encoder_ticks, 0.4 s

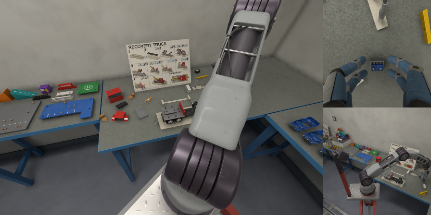R joints 72 58 69 0 53 -23, 496 -670 857, 0 0 -100, 66 -75 0, 48, tips 18 -32 146, 18 32 146, -18 32 146, -18 -32 146. Torso joints 429. Base. Camera 259 134 1400, 48 -48 -73, -71 -70 0
2863,2705,2834,2051,2651,1788,48,18,-32,146,18,32,146,-18,32,146,-18,-32,146,429,0,0,2048

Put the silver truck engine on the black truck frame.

2862,2708,2837,2051,2645,1790,48,18,-32,146,18,33,146,-18,33,146,-18,-32,146,429,0,0,2048
